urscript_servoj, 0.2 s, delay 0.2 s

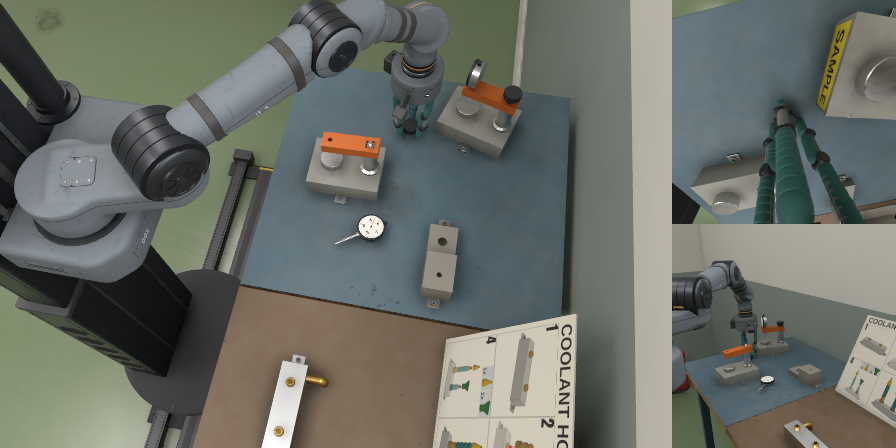R joints -17 -32 78 49 -16 61 -87, 534 423 19, 0 1 -100, 87 50 0, 35. Torso joints 864. Base. Camera 561 -326 1074, -12 41 -90, 98 20 -4
servoj([-0.2984, -0.5604, 1.3585, 0.8633, -0.2847, 1.0691, -1.5270])
rq_move(186)
set_torso([0.864])
set_base([0.000, 0.000, 0.0000])

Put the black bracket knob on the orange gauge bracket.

servoj([-0.2259, -0.6464, 1.1487, 1.0117, -0.3045, 1.1383, -1.7574])
rq_move(211)
